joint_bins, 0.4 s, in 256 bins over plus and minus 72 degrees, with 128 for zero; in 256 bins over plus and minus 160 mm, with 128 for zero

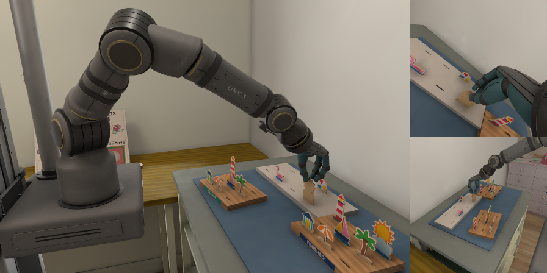R joints 56 43 49 98 -16 16 -12, 580 -85 88, 6 17 -98, 100 5 7, 8, tips 13 29 105, 17 50 106, 3 50 106. Torso joints 534. Base. Camera 198 -697 396, 19 94 -28, 98 -21 -4

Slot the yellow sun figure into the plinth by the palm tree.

127 129 127 128 128 127 128 0 128 132 126 128 125 127 128 126 127 128 128 128 128
